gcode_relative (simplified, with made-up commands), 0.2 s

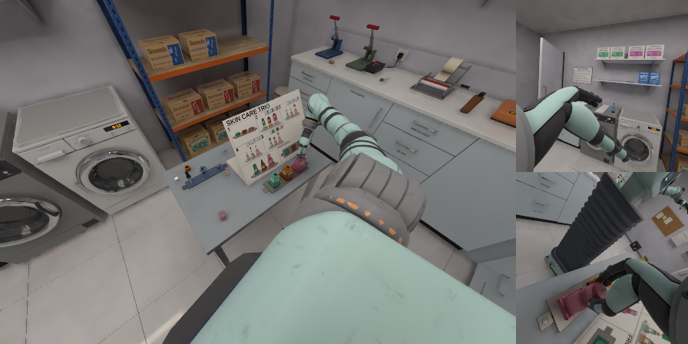R 254 -601 107, 0 0 -100, -21 98 0, 25, tips 13 20 104, 20 58 105, 5 59 105. L 285 452 471, 65 -61 -46, -76 -51 -40, 81, tips 13 10 103, 18 -89 104, 3 -89 105. Base. Head -49 51. Camera 44 -58 655, 41 -47 -78, -75 -66 1

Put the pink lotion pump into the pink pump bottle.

T1 G91 G1 X-0.6 Y0.3 Z-3.5 A0.0 B0.0 C0.0 S10.9
